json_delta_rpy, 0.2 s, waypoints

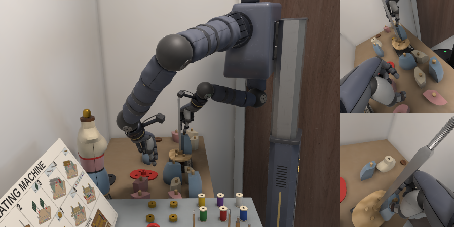R 327 30 178, 12 17 -98, 77 -64 -2, 11, tips 15 28 124, 15 65 125, 6 44 73, -10 40 65, -22 39 59. L 301 359 172, -24 -9 -97, -34 94 0, 20, tips 15 -22 125, 15 -72 125, 6 -43 74, -10 -40 66, -22 -39 60. Base. Camera -230 1330 680, 41 -86 -29, -91 -42 -3

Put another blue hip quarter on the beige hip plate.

{"right": {"position": {"x": 0.0, "y": 0.2, "z": 2.5}, "grip": 0.11, "thumb": {"thumb_x": 0.1, "thumb_y": -0.1, "thumb_z": 0.0}, "index": {"index_x": -0.1, "index_y": -0.2, "index_z": -0.1}, "middle": {"middle_x": -0.2, "middle_y": -0.1, "middle_z": 0.9}, "ring": {"ring_x": 0.0, "ring_y": 0.0, "ring_z": 0.3}, "little": {"little_x": 0.2, "little_y": 0.0, "little_z": -0.5}}, "left": {"position": {"x": 0.0, "y": -0.1, "z": 0.0}, "thumb": {"thumb_x": 0.0, "thumb_y": 0.5, "thumb_z": -0.2}, "index": {"index_x": -0.1, "index_y": -0.3, "index_z": 0.1}, "middle": {"middle_x": 0.5, "middle_y": 0.0, "middle_z": 0.3}, "ring": {"ring_x": 0.0, "ring_y": 0.2, "ring_z": -0.5}, "little": {"little_x": 0.2, "little_y": 0.1, "little_z": 0.0}}, "base": {"forward": 0.1, "left": 0.0, "turn_left": 0.0}}
